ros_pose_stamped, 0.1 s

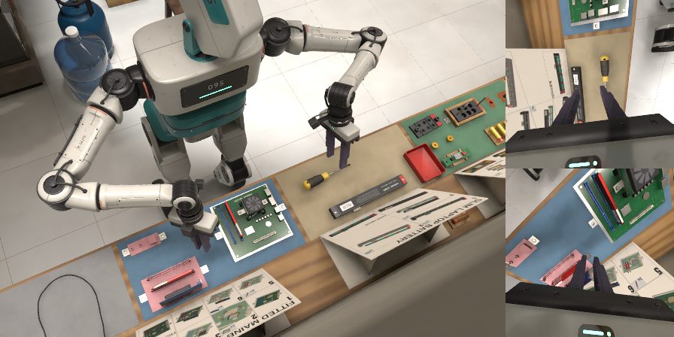R 476 -192 107, 30 3 -95, 71 66 25, 17. L 422 297 178, 34 5 -94, -94 -9 -34, 50. Base. Camera 770 -302 1335, -34 27 -90, 46 89 9
right_pose: {position: {x: 0.4759, y: -0.1925, z: 0.1067}, orientation: {x: 0.404, y: 0.901, z: 0.079, w: 0.133}}
right_gripper: {position: 0.0169}
left_pose: {position: {x: 0.4218, y: 0.2970, z: 0.1784}, orientation: {x: -0.728, y: 0.663, z: -0.111, w: 0.132}}
left_gripper: {position: 0.0505}
base: {forward: 0.0000, left: 0.0000, turn_left: 0.000}

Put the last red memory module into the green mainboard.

right_pose: {position: {x: 0.4862, y: -0.2208, z: 0.1057}, orientation: {x: 0.474, y: 0.868, z: 0.064, w: 0.132}}
right_gripper: {position: 0.0209}
left_pose: {position: {x: 0.4221, y: 0.2971, z: 0.1786}, orientation: {x: -0.728, y: 0.663, z: -0.110, w: 0.132}}
base: {forward: 0.0001, left: 0.0000, turn_left: 0.000}
